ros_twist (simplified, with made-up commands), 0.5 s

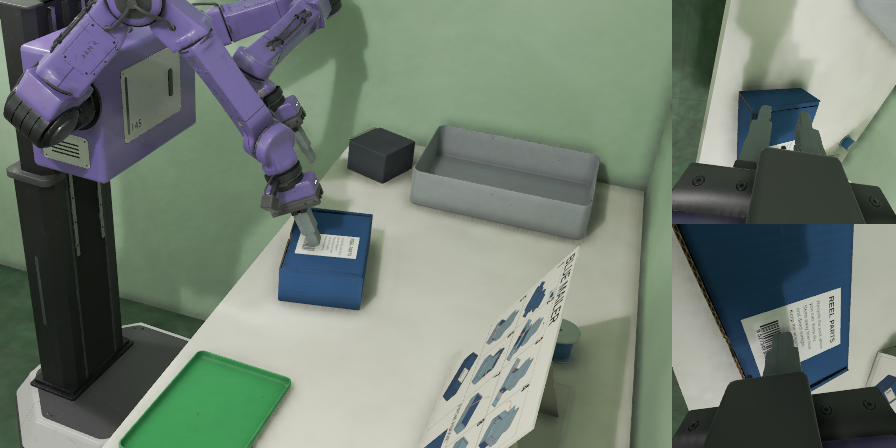R 514 -60 844, 41 12 -90, 87 25 43, 0. L 418 88 920, 51 15 -85, 81 24 53, 28. Base. Camera 1028 -1306 1670, -30 81 -51, 92 39 7

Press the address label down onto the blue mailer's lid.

right_twist: {linear: {x: -0.003, y: -0.002, z: 0.080}, angular: {x: 0.00, y: 0.00, z: 0.00}}
right_gripper: {position: 0.000}
left_twist: {linear: {x: 0.000, y: 0.000, z: 0.000}, angular: {x: 0.00, y: 0.00, z: 0.00}}
left_gripper: {position: 0.028}
cmd_vel: {linear: {x: 0.000, y: 0.000}, angular: {z: 0.000}}
